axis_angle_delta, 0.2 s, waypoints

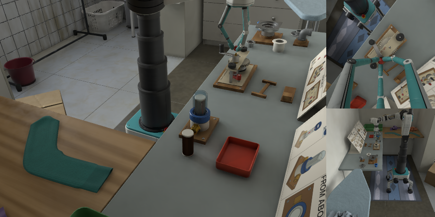R 434 -147 950, 0 0 -100, 98 21 0, 11, tips 0 -11 198, 10 7 199, -11 7 198. Base. Camera 694 -1132 1377, -41 72 -56, 88 47 -5

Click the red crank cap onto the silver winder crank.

position: 0.0 -0.1 0.0; rotation: 0.04 0.05 1.00 1.0; gripper: 1.5; thumb: 0.0 1.8 -0.7; index: -2.6 -1.5 -1.3; middle: 2.6 -1.5 -1.2
base: 0.0 0.0 0.0
